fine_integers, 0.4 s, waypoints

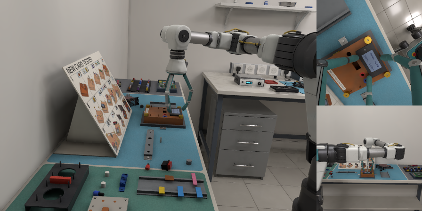R 366 -447 61, -1 1 -100, -32 95 1, 62, tips 0 -37 200, 33 19 200, -32 19 200. Base. Camera 647 548 398, -20 -93 -31, -98 19 6
36563,-44683,6120,5053,-30904,-180,6176,0,-3664,19995,3310,1908,19982,-3201,1856,19972,0,0,0

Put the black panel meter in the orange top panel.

35629,-44019,6135,5079,-30986,-82,4313,0,-2729,19967,2565,1412,19952,-2481,1411,19974,4,-1,0
